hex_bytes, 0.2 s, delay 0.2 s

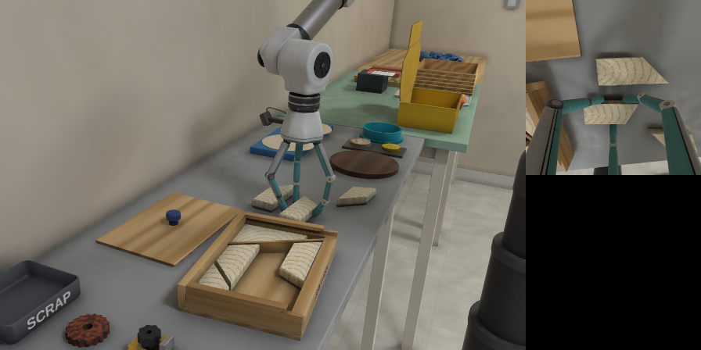R 87 445 943, 0 100 0, 87 0 48, 51, tips 0 -28 199, 24 13 198, -35 20 200. Base. Camera 463, 2 37 93, 100 -4 0

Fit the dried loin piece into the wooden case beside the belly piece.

7A37A86927FD7F47E1CBE800800800800800800800800800800800800
